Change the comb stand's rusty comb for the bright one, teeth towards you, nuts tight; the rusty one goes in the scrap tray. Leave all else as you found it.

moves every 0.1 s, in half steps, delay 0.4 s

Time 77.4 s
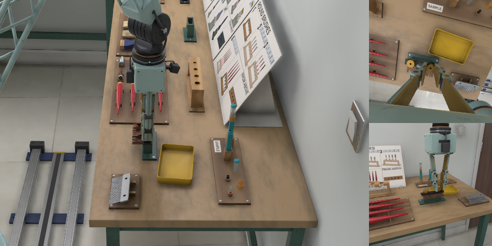C535 R487762616500600500527500404025e447580564

hold
R500500500500504500510
R500500500500514500508
R500500500500540500500
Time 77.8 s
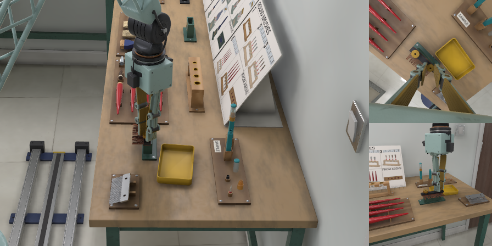C535 R487762616500600500564500423025e447580564

R500500500500566500500
R500500500500580500500
R500500500500582500500
R500500500500580500500
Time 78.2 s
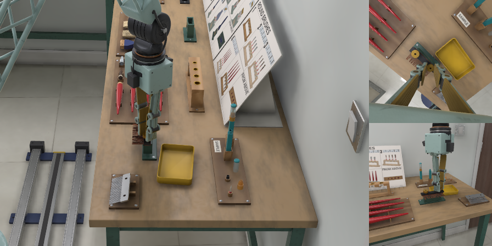C535 R487762616500600500557500418033e447580564

R500500500500580500500
R500500500500582500500
R500500500500582500500
R500500500500580500500
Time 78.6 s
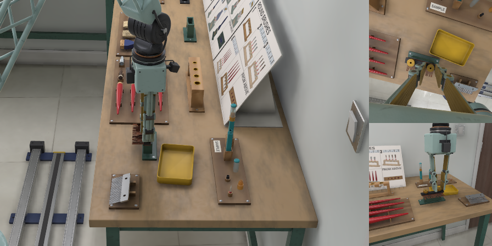C535 R487762616500600500502500400033e447580564

R500500500500580500500
R500500500500580500500
R500500500500580500500
R500500500500580500500
